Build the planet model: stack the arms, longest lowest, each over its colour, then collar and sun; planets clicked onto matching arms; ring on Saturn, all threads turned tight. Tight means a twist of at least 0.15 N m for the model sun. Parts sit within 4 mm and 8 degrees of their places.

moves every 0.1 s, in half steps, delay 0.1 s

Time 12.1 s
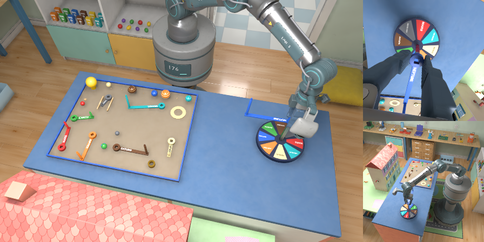C556 R595715387498600491479491403030e542629467

hold
hold
R499510502498500500500
R499520502496502501500
R499526502
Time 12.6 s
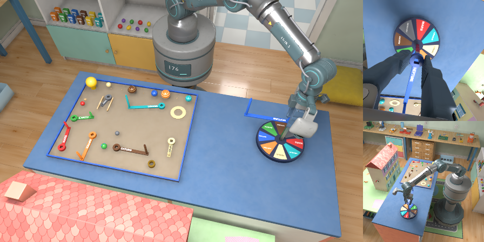C556 R595716387498600491479490403030e542629468

R499524502
R499524502
R499524502
R499524502
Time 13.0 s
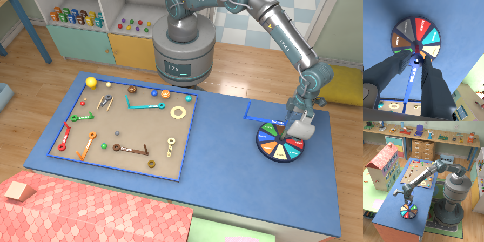C556 R595721387497599490478489403030e543630467

R498526500
R499536502
R497548503
R497560503
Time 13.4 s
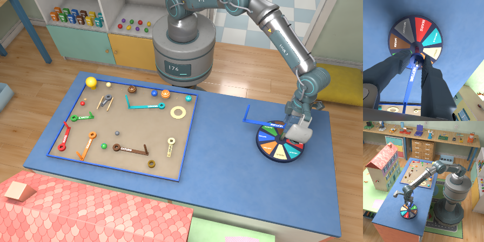C556 R595727387498599489478489403030e543632466

R497564503
R497562503
R497554503
R497540503
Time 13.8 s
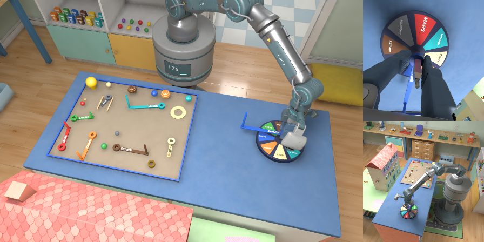C556 R595739387498599489478489403030e545637464

R497528503
hold
R497504503
hold
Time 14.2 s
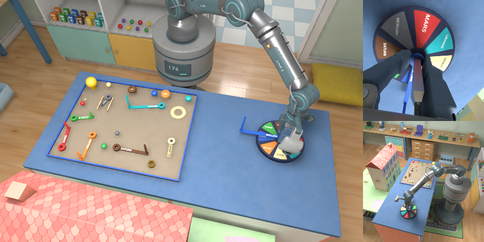C556 R595746387498599489478489403030e546640463

hold
R496500501500500500510
hold
hold
hold
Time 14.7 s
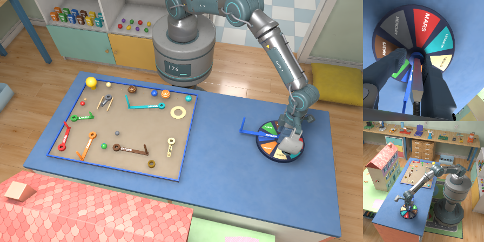C556 R595746387498599489478489403040e546640463

R500498502
R500494498
R500492498
R498496499
hold
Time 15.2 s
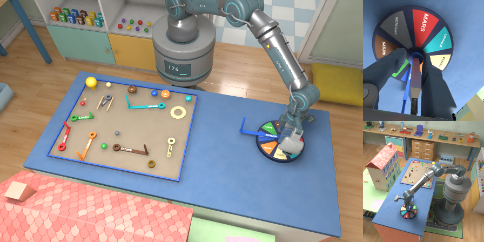C556 R595745386498599489478489403040e546640463

hold
R499474502
R499446502
R499414502
R499400502
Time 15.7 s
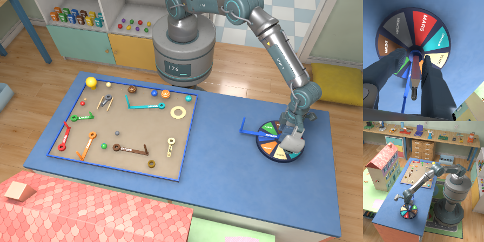C556 R595740386498599489478489403040e545638464

R493390504500498500500
R482394509500496500500
R451418520500492500500
R423448530500488500500
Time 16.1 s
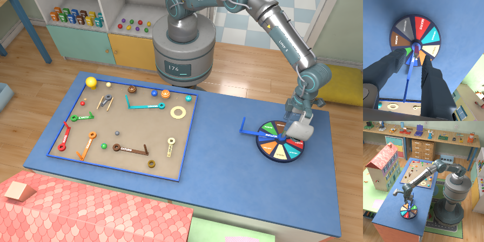C556 R594718387498599489479489403040e541628468

R402482538502484502500
R396506540502482502500
R395522541502480500500
R394522541500480500500
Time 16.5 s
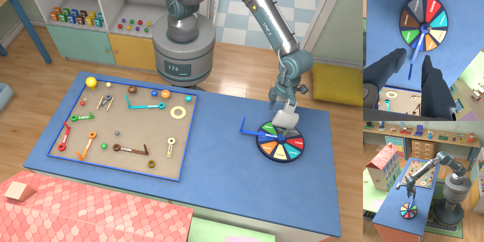C556 R576713393499599490490489401040e530612475

R393522541500482500500
R394522541500482502500
R395522542502482500500
R395522540502482500500
